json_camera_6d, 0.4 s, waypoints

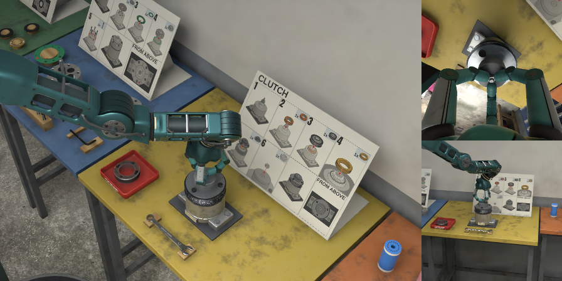R -15 94 1583, 0 69 72, 74 48 -46, 11, tips 0 -14 137, 12 7 136, -13 7 136. Camera 2177, 0 -69 -72
{"arm": {"position": [-0.015, 0.094, 1.583], "rotation": [0.669, -0.534, 0.517, 0.743, 0.484, -0.462], "gripper": 0.011, "thumb": [0.000, -0.014, 0.137], "index": [0.012, 0.007, 0.136], "middle": [-0.013, 0.007, 0.136]}}

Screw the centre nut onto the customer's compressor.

{"arm": {"position": [-0.015, 0.095, 1.583], "rotation": [0.992, -0.091, 0.092, 0.129, 0.714, -0.688], "gripper": 0.000, "thumb": [0.000, -0.009, 0.133], "index": [0.005, 0.003, 0.133], "middle": [-0.006, 0.004, 0.133]}}
